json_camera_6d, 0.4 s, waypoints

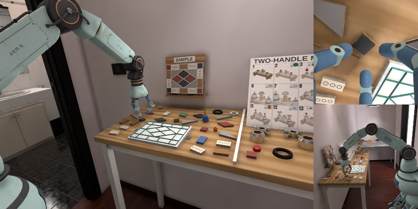R -79 44 891, 11 94 31, 75 13 -65, 41, tips 0 -29 146, 25 14 146, -25 14 146. Base. Camera 348, -11 -95 -30
{"arm": {"position": [-0.079, 0.044, 0.891], "rotation": [0.655, -0.309, 0.690, 0.747, 0.127, -0.652], "gripper": 0.041, "thumb": [0.000, -0.029, 0.146], "index": [0.025, 0.014, 0.146], "middle": [-0.025, 0.014, 0.146]}, "base": [0.000, 0.000, 0.000]}

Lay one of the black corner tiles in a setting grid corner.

{"arm": {"position": [-0.074, 0.042, 0.898], "rotation": [0.574, -0.319, 0.754, 0.811, 0.095, -0.577], "gripper": 0.041, "thumb": [0.000, -0.029, 0.147], "index": [0.025, 0.014, 0.146], "middle": [-0.025, 0.014, 0.146]}, "base": [0.000, 0.000, 0.000]}
